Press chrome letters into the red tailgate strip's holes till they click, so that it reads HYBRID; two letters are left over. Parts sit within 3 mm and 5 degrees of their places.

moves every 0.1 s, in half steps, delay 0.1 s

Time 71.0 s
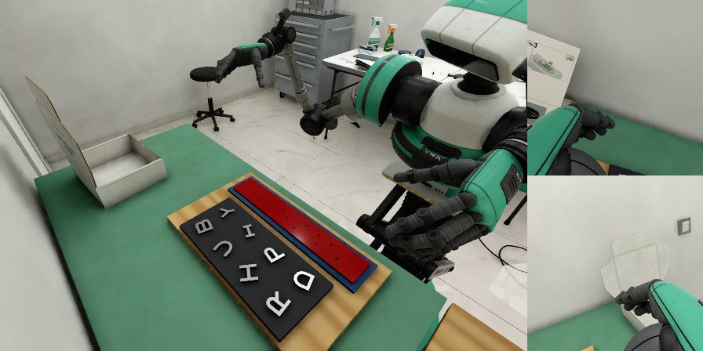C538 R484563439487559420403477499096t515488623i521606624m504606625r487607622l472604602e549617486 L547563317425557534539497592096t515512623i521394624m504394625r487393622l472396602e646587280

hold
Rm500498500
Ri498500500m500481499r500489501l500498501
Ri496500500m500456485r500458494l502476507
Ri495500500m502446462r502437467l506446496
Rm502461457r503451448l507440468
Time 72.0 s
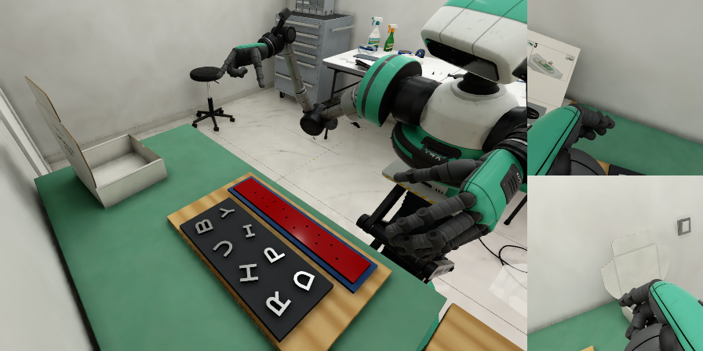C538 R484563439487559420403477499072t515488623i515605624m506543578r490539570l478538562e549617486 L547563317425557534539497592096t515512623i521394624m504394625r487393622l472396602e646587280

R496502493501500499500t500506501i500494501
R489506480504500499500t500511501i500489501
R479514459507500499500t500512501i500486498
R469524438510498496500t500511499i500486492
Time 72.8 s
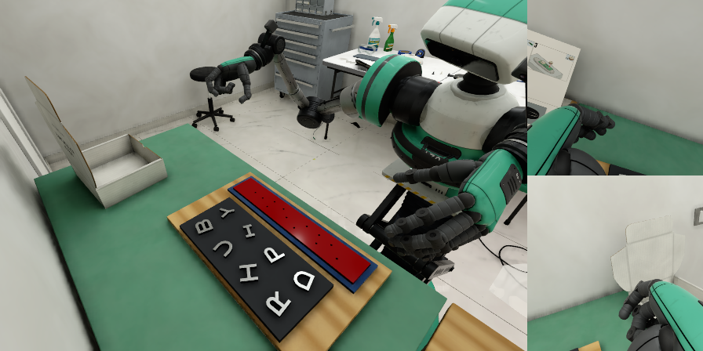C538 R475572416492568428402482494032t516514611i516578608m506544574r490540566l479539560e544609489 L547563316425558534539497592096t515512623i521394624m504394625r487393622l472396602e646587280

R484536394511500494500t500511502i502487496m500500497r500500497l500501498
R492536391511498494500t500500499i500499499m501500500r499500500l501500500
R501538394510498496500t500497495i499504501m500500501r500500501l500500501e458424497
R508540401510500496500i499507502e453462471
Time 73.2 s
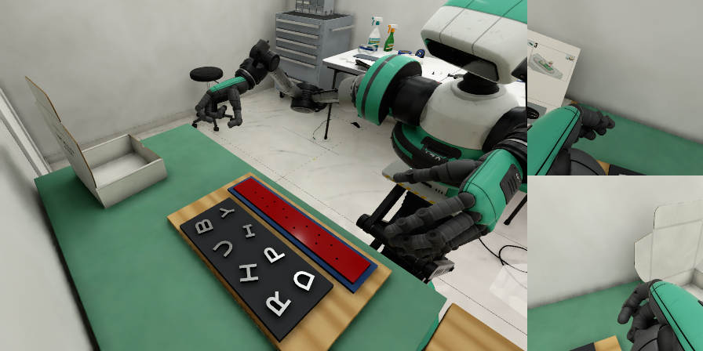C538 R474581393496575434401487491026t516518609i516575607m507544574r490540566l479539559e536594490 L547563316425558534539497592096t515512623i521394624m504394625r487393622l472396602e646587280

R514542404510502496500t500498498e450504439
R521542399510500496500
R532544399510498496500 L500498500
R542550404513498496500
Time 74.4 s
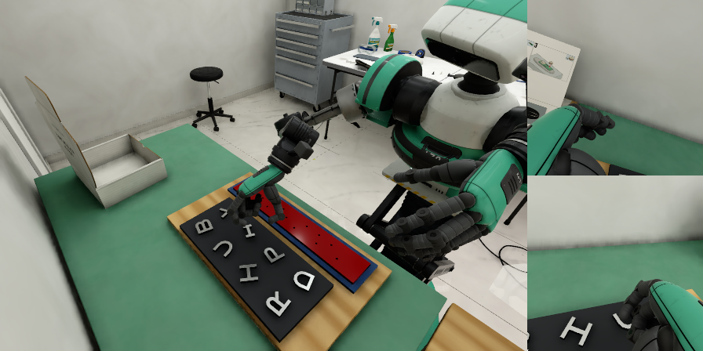C538 R498615347505589454401499488029t516516607i516577608m506544574r490540566l478539560e524609450 L547563316425558534539497592096t515512623i521394624m504394625r487393622l472396602e646586280

R500522489
R500508497
hold
hold
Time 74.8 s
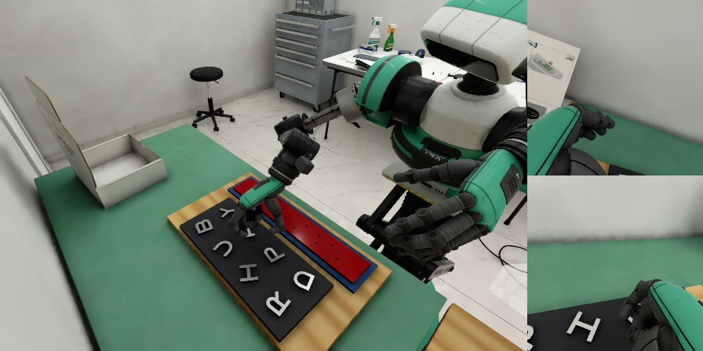C538 R498618345505589455401500488029t516516607i516577608m506544574r490540566l478539560e523610449 L547563317425557534539497592096t515512623i521394624m504394625r487393622l472396602e646587280

R500500500
R496504496
R490510487
R483522477
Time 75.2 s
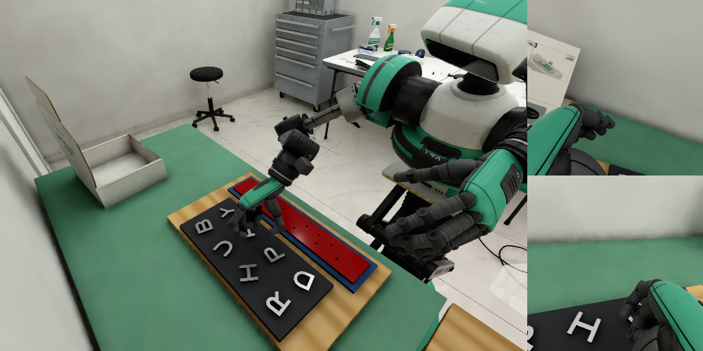C538 R497619344505589455401500488029t516516607i516577608m506544574r490540566l478539560e523610448 L547563317425557534539497592096t515512623i521394624m504394625r487393622l472396602e646587280

R477534469
R476542468500498500500
R480542472
R487538482499500499500
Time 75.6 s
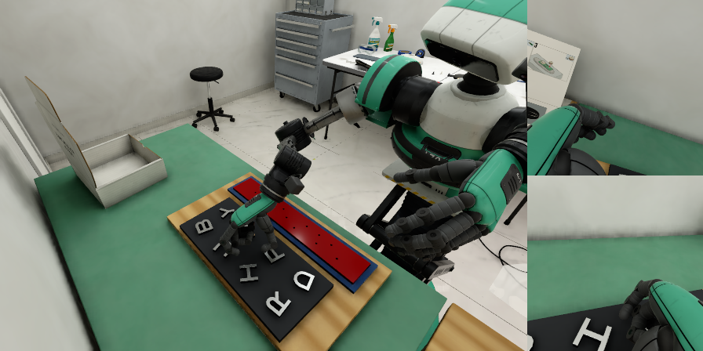C538 R492627337506589455401500487029t516516607i516577608m506544574r490540566l478539560e524612444 L547563316425558534539497592096t515512623i521394624m504394625r487393622l472396602e646587280

R493530490
R497522497
R500516500
R500512500
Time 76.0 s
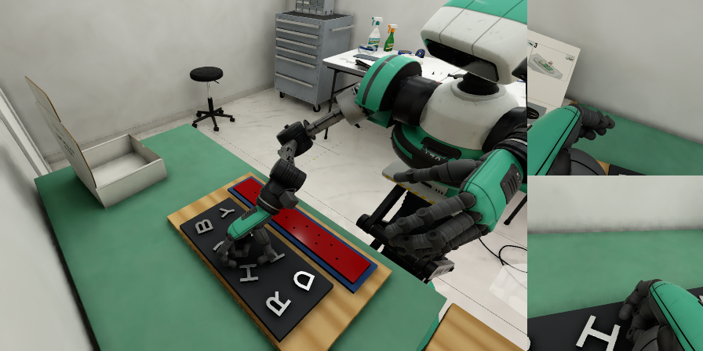C538 R491632336507589455401501487029t516516607i516577608m506544574r490540566l478539560e526614443 L547563317425557534539497592096t515512623i521394624m504394625r487393622l472396602e646587280

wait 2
R501500501
hold
Rt500505500i500495500
hold
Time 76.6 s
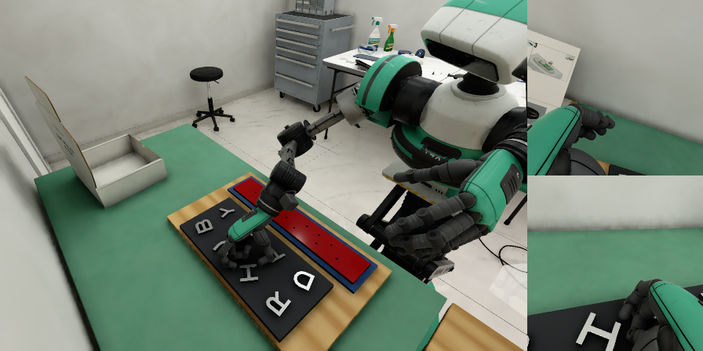C538 R492633336507589455401501487028t516517607i516576608m506544574r490540566l478539560e526614443 L547563317425557534539497592096t515512623i521394624m504394625r487393622l472396602e646587280

Ri501495500
Rt500504500i501495500
Ri501495500
Rt500503499i501495500
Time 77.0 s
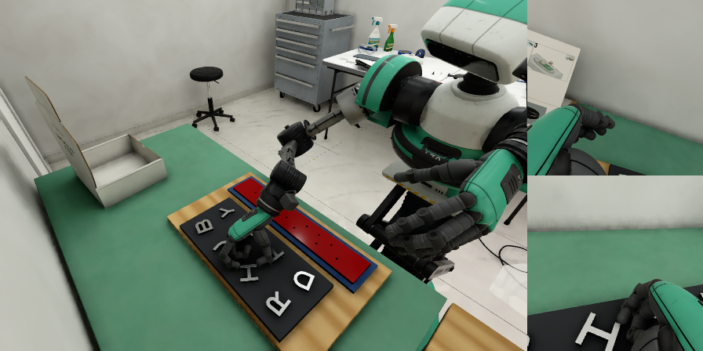C538 R492633336507589455401501487021t517521607i517570608m506544574r490540566l478539560e526614443 L547563317425557534539497592096t515512623i521394624m504394625r487393622l472396602e646587280

Rt499501499i500497499r500500499l501500499
Rt499502498i500497498m500500498r500500498l501500498
R500498500t500505498i501495498m500500497
R500490500r500501498l500500498
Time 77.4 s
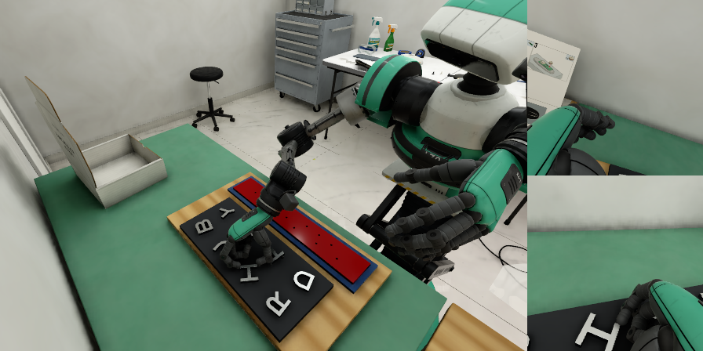C538 R492633336507589455401501487020t517521607i517569608m506544572r490540565l479539558e526614443 L547563317425557534539497592096t515512623i521394624m504394625r487393622l472396602e646587280

R500480500m500500498r500501498
R500470500i500493498m500500498r500501498l500501498
R508470503500496500500t500505498i501492497m500500497r500500497l500501498
R525476506500490500500m500500497l500501498
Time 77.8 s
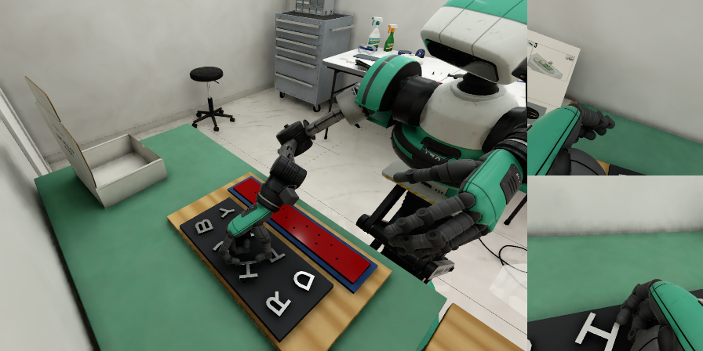C538 R492628336507589455401501486020t518522607i517570608m506544569r490541562l479540556e525613443 L547563316425557534539497592096t515512623i521394624m504394625r487393622l472396602e646587280

R545482511500484500500t499506498i501491497m500500497r500500497l500501498e497492523
R565486517500476500500
R576488522500470500500t500508497i502490496m500500497r500501497l500501498
R584492524500468500500i502489496
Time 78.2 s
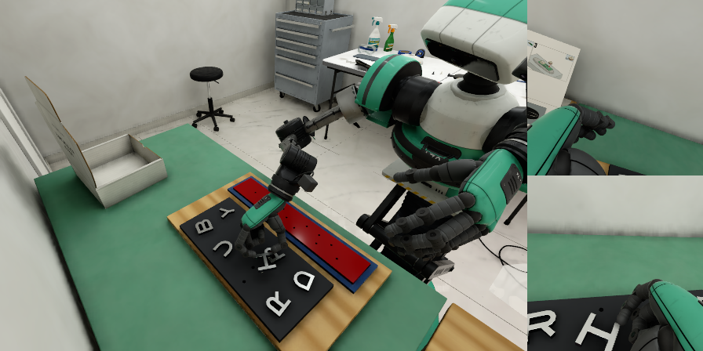C538 R505625340514589456404500471020t517522607i517570608m506544566r490541559l478541554e525612449 L547563317425557534539497592096t515512623i521394624m504394625r487393622l472396602e646587280

R586496524500468500500t500509497i502489495m500501498
R588500522500468500500t500510497i502488495
R588502522501468499500
R585504522501466499500t500511496i502487495m500500501e504492535
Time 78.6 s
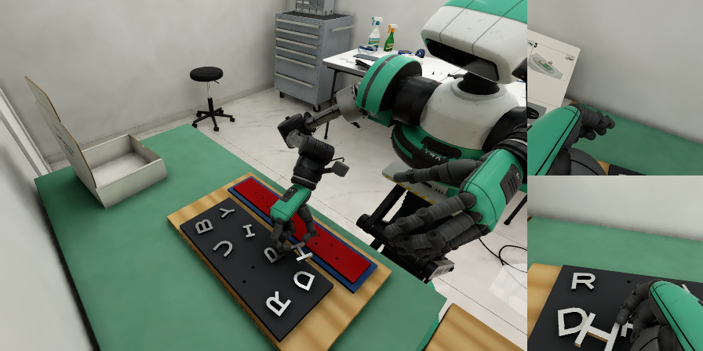C538 R523624345523589460414500450020t517522607i517569608m506545564r490542558l478542553e527613457 L547563317425557534539497592096t515512623i521394624m504394625r487393622l472396602e646587280

R578510521500470500500t500512495i502486494r499500501l501499500
R567514518500474500500t500513495
R550518512501482499500i502485493
R527518507501488499500t500512495i502487494m500500499r500501499l500501499
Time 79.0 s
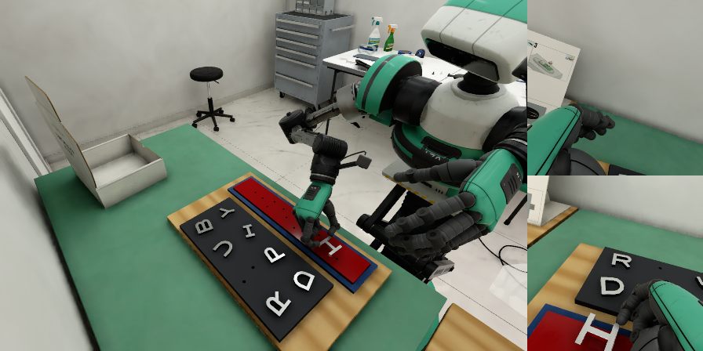C538 R537627349529589466424500435020t517522607i517569608m506545565r490542558l479541553e528612463 L547563317425557534539497592096t515512623i521394624m504394625r487393622l472396602e646587280

R511514503t500509497i502490496m500500498r500501498
R504506501l500501499
Rl500500499
Rr500501499
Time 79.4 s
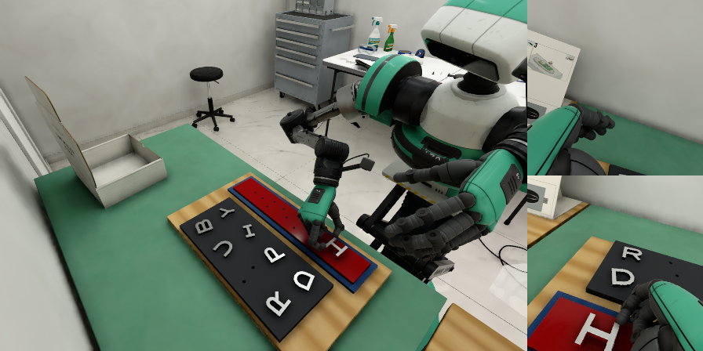C538 R539629350531589467426500433020t517522607i517569608m506545563r490543556l478542551e529612464 L547563317425557534539497592096t515512623i521394624m504394625r487393622l472396602e646587280

hold
R499500499499498499500
R497502497496496496500
R496506499496496496500
R497508500
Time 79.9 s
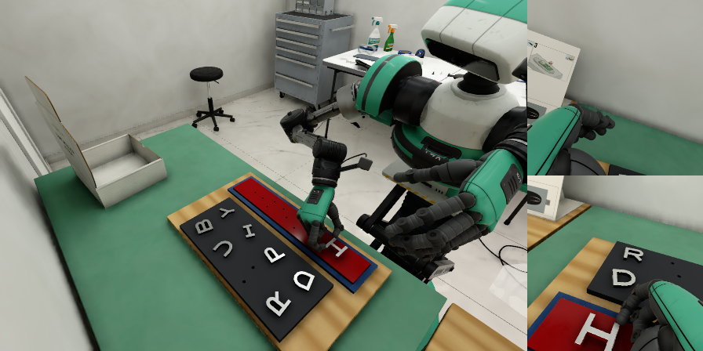C538 R539629349533588466427501431020t517522607i517569608m506545563r490543556l478542551e529612465 L547563317425557534539497592096t515512623i521394624m504394625r487393622l472396602e646587280

R499510501
R500512500
R500510500
hold
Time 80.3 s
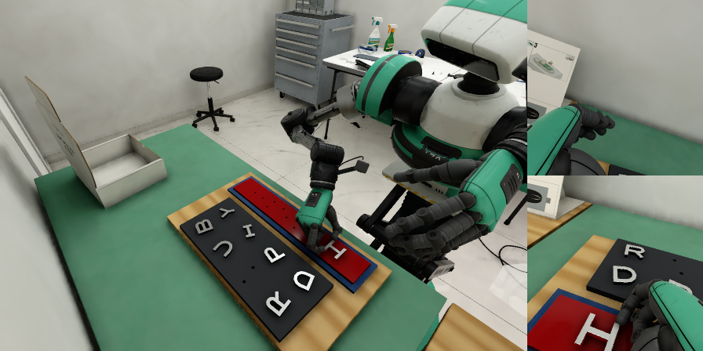C538 R538632349533588465428500431020t517522607i517569608m506545563r490543556l478542551e530613466 L547563317425557534539497592096t515512623i521394624m504394625r487393622l472396602e646587280

hold
Rt500507497i501491496
Rt500502499i500497499
Rt500499500i500501500
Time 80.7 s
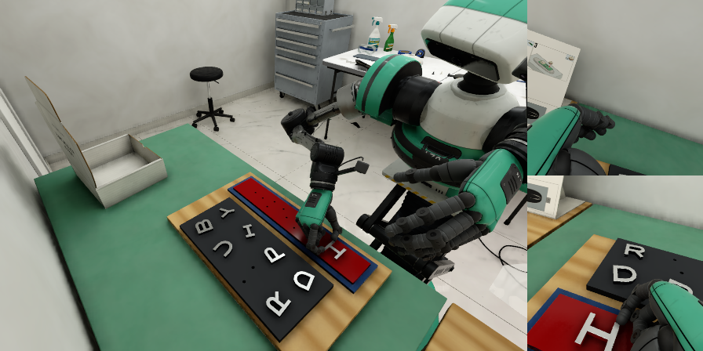C538 R538632349533588465427500431020t517522607i517569608m506545563r490543556l478542551e530613466 L547563317425557534539497592096t515512623i521394624m504394625r487393622l472396602e646587280

hold
Rt499497500i500502500
Rt500497500i500503500
Rt499494500i499507500m500500502r500499501l500499501
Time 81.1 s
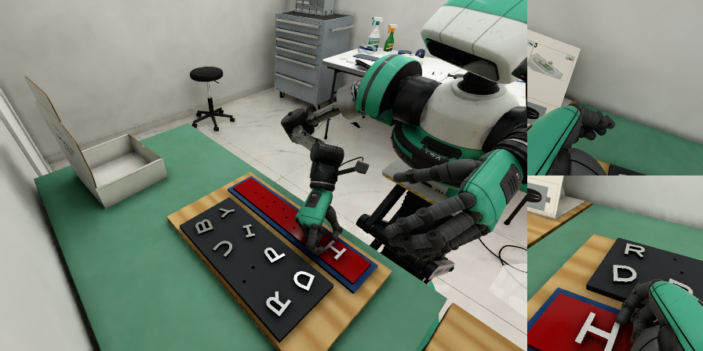C538 R538632349533588466427501431024t517519607i517572608m506545563r490543556l478542551e530613466 L547563316425557534539497592096t515512623i521394624m504394625r487393622l472396602e646587280

Rt499497500m500499506r500500503l500500503
Rm500498507r500498506l500499503
Rm500499507r500499503l501498506
R500498500m500500505r500497504
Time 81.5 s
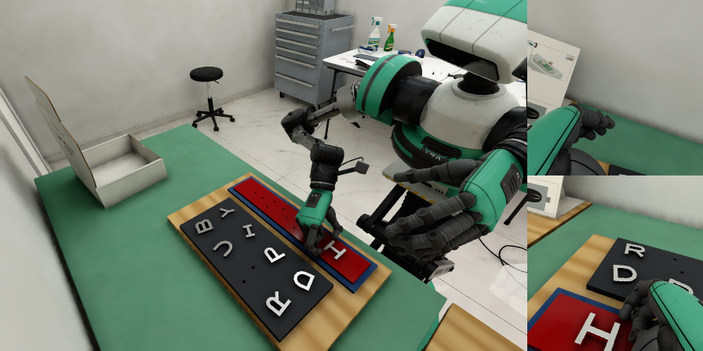C538 R538632349533588465427501431029t516516607i516578608m506543571r490541561l478540555e530613466 L547563317425557534539497592096t515512623i521394624m504394625r487393622l472396602e646587280

R500488500i500500499m500501503r500498504l500500503
R501478496l500500502
R497480475
R493490453m500500501r500501501
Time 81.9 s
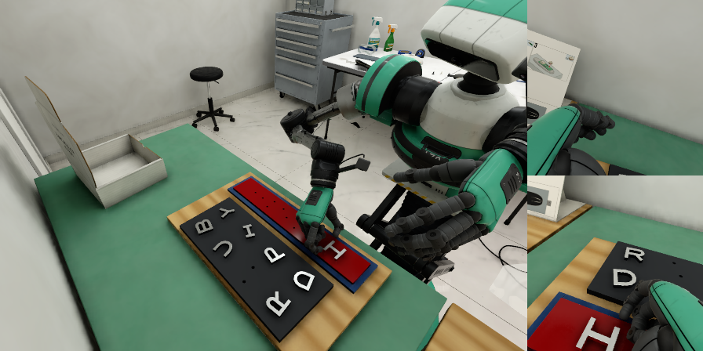C538 R538629347533588465427500431030t516516607i516577607m506544574r490539565l478539559e529613462 L547563317425557534539497592096t515512623i521394624m504394625r487393622l472396602e646587280

R493500456r500501501
R496508473499500501500
R499514490
R501518499
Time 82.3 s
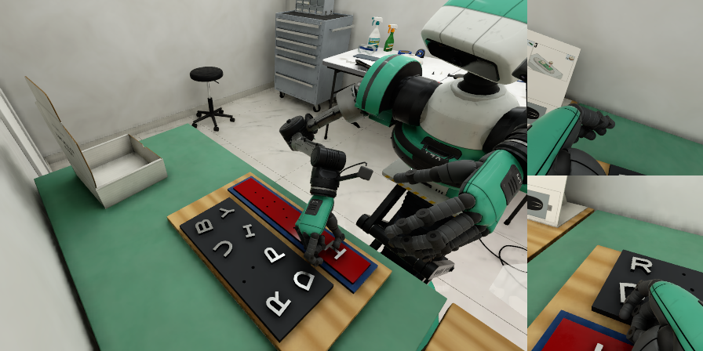C538 R537630341533588465428500431030t516516607i516577607m506543574r490540566l478539559e529615456 L547563316425557534539497592096t515512623i521394624m504394625r487393622l472396602e646587280

R501520501
R501526501
R500532500t498499500
R501536499
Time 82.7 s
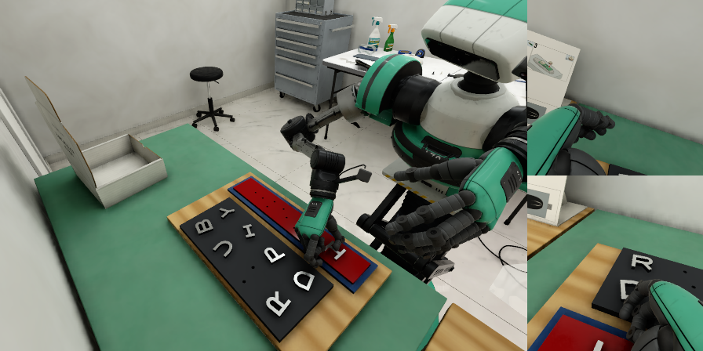C538 R537631341533587464428499431028t519517606i516577607m506543574r490540566l478539559e529616457 L548563317425557534539497592096t515512623i521394624m504394625r487393622l472396602e646587280

hold
R501534496t495498501
Rt494497501
R501534496t493497501
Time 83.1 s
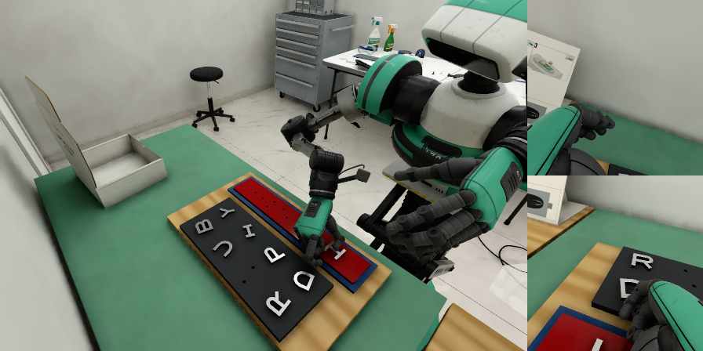C538 R537631342534587465428500431028t520518606i516577607m506543574r490540566l478539559e529616457 L548563317425557534539497592096t515512623i521394624m504394625r487393622l472396602e646587280

R501530496t495502501i500498501
R501508496t496502500i500498500l501500500
R500484497t497508499i501493498m500500498r500500498l501500499e493492496
R487470504499504501500t498515497i502486495m500500497r500500497l501500497
R473464519499508501500t501518495i502484494m500500497r500500497
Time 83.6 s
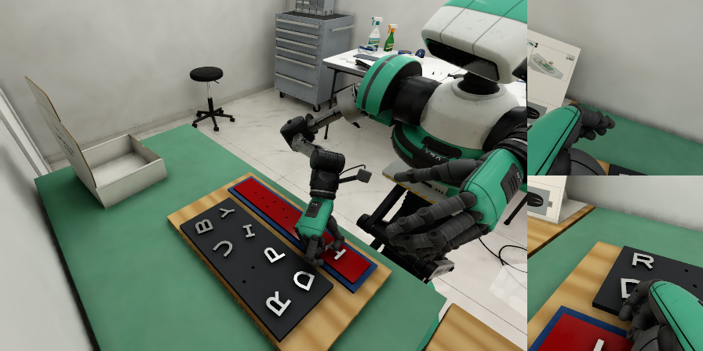C538 R537629341534588466428501431020t516523606i517572606m506544573r490540565l479539559e528614456 L547563316425558534539497592096t515512623i521394624m504394625r487393622l472396602e646587280

R452468540500512503500t500495501i499504502m500500502r500500502l500500502
R431474555500516503500m500500502r500500502l500500502
R417484564501520501500m500500502r500500502l500500502
R413490565501520501500r500500501
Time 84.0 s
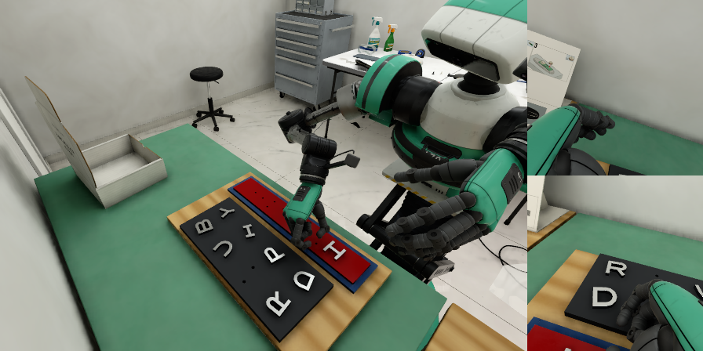C538 R525624350529588463421500438019t517523606i517572607m506543574r490540565l479539559e527608466 L547563317425557534539497592096t515512623i521394624m504394625r487393622l472396602e646587280

R411492567501520501500
R411494567501520501500
R411498567501522501500e509454554
R410500565501522501500e510454549
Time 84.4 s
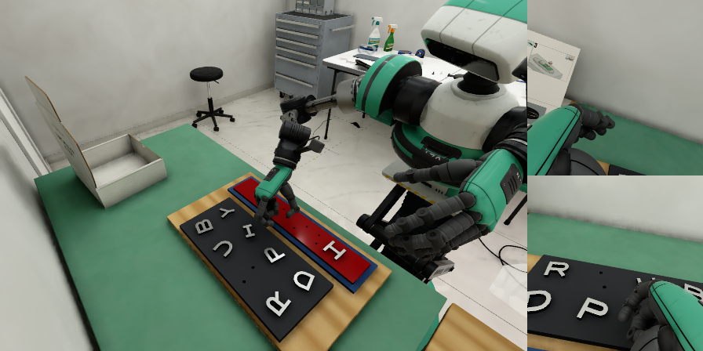C538 R506622363523589460413500451022t517521606i517573607m506543574r490540566l479539559e529599479 L547563317425557534539497592096t515512623i521394624m504394625r487393622l472396602e646587280

R410502565503522500500
R413504565504520501500
R425508558503518503500
R439508547501514501500
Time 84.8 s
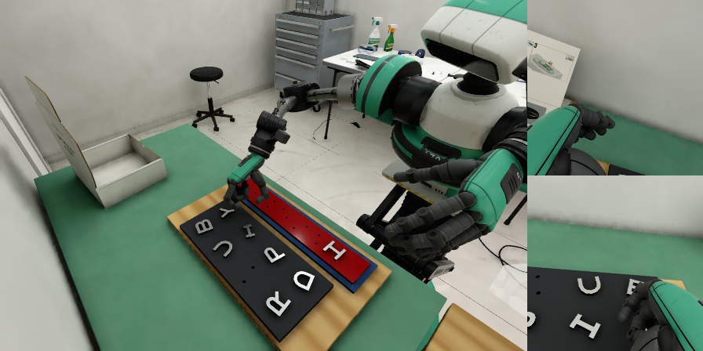C538 R487623377516590459407500465022t517521606i517573607m506543574r490540566l479539559e531592486 L547563317425557534539497592096t515512623i521394624m504394625r487393622l472396602e646587280

R458510531500510500500
R473510519501506501500
R489506509
R497502503
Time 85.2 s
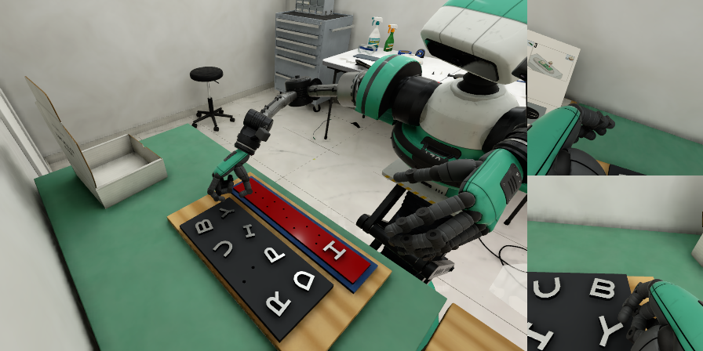C538 R479625383513590458404500470022t517521606i517573607m506543574r490540566l479539559e532590488 L547563317425557534539497592096t515512623i521394624m504394625r487393622l472396602e646587280

hold
hold
R499506493
R494512486
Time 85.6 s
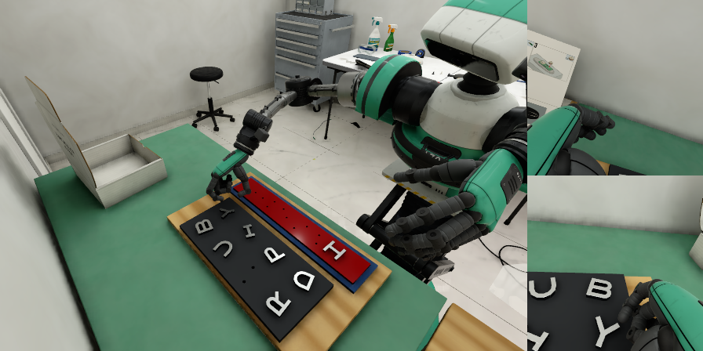C538 R478626382512590458404500471022t517521606i517573607m506543574r490540566l479539559e532591488 L547563317425557534539497592096t515512623i521394624m504394625r487393622l472396602e646587280

R491522480
R491526477
R494524486
R497518494501500499500
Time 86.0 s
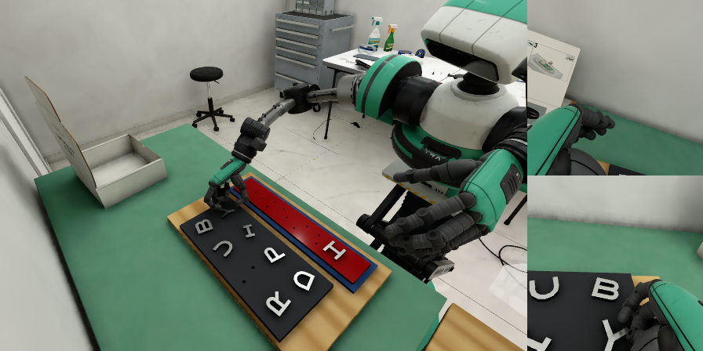C538 R477631378513590458405500470022t517521606i517573607m506543574r490540566l479539559e531596483 L547563316425558534539497592096t515512623i521394624m504394625r487393622l472396602e646587280

R499516499
R500514500
hold
hold
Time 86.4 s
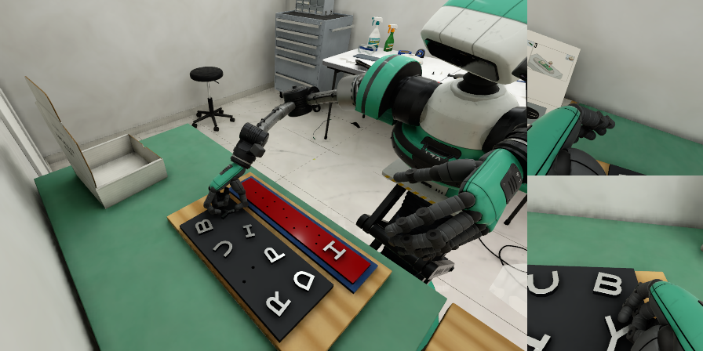C538 R477634378513590459405501470022t517521606i517573607m506543574r490540566l479539559e531597483 L547563317425557534539497592096t515512623i521394624m504394625r487393622l472396602e646587280

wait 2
R500500500t500502500i500498500
Rt501505500i501496500
Ri501496500
Ri500496500
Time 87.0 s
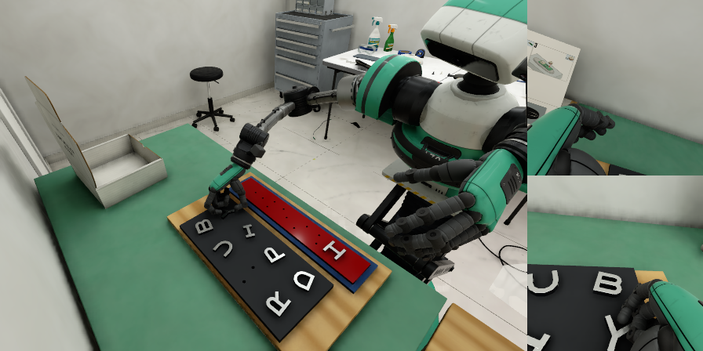C538 R477634378513590459404501470017t517525606i517569607m506543574r490540566l479539559e531597483 L547563317425557534539497592096t515512623i521394624m504394625r487393622l472396602e646587280

Rt500502500i500496500
Ri500496500
Rt500499500i501496500
Rt500499500i500499500
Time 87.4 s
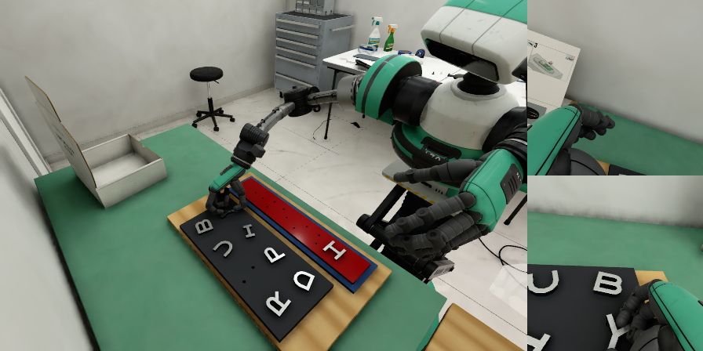C538 R477634378513590459404501470014t517526606i518566608m506543574r490540566l479539559e531597483 L547563317425557534539497592096t515512623i521394624m504394625r487393622l472396602e646587280

Rt500503499i500498499m500500499r500500499l500500499
Rt500504499i500498499m500500497r500500497l501500497
Rt500505499i500496499
R500492500i501496499m500500497r500500497l501500497
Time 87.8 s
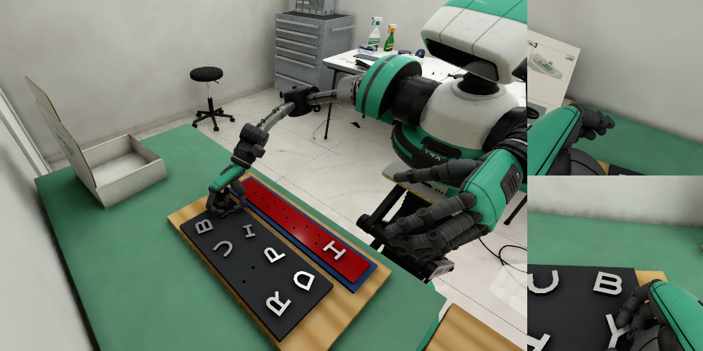C538 R477634378513590459404501470013t517527606i517565607m506543571r490540563l479539557e531597483 L547563317425557534539497592096t515512623i521394624m504394625r487393622l472396602e646587280

R500484500i501495499m500500497r500500497
R500474500i501495498m500500497r500500497l500500498
R504470499t501504498m500500497r500500497l500500498
R520474491500496500500t501505498m500500497r500500497l500501498
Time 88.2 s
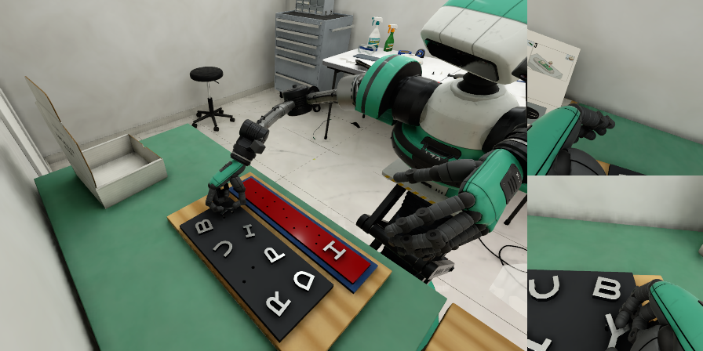C538 R477629378513590459404500470012t517527607i518565608m506543568r490540560l479539554e530596483 L547563317425557534539497592096t515512623i521394624m504394625r487393622l472396602e646587280

R541480484500490500500m500500497l500501498
R566484476500484500500m500500497r500501498l500501498
R586486467500480500500t500504498m500501498
R599490460500478500500
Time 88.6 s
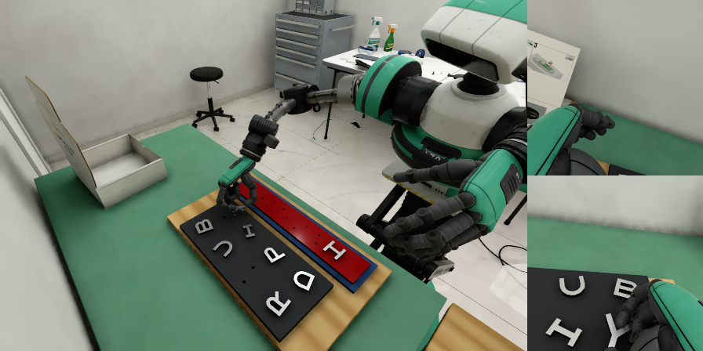C538 R490625373517590460408500461012t518527607i518565608m506544564r491540557l479540552e531596483 L547563317425557534539497592096t515512623i521394624m504394625r487393622l472396602e646587280

R600494459500478497500r499502499l500501499
R600496459500476497500t500505498m500501499e496514484
R600498459500476500500t500506497i501494497e493518479
R602504460500476500500i501493497r500501499
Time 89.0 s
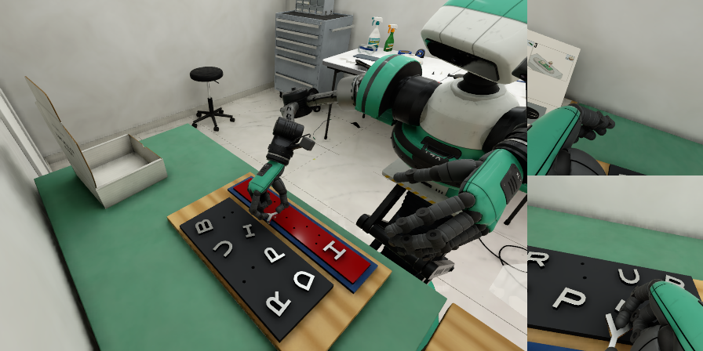C538 R511624365523590464416500446013t517527607i518565608m506545563r490542556l478541551e530599480 L547563317425557534539497592096t515512623i521394624m504394625r487393622l472396602e646587280

R600508461501478499500t501508497i501492497
R586510464500480497500t501509496i501491496
R568514471499484499500
R545516483500490500500
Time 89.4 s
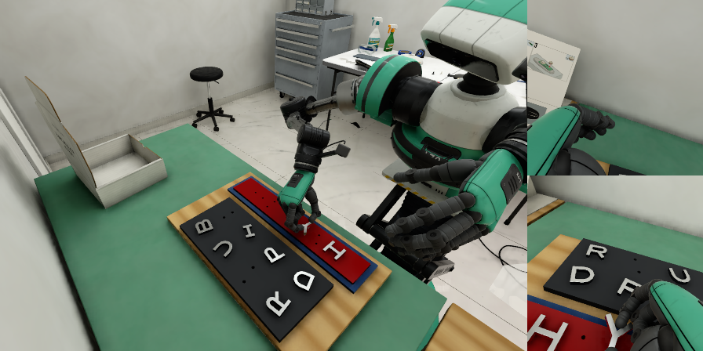C538 R529627358529590467424501435013t517527607i517565608m506545563r490543556l478541551e529606473 L547563316425557534539497592096t515512623i521394624m504394625r487393622l472396602e646587280

R527516490500494500500
R510512496
hold
R500500500
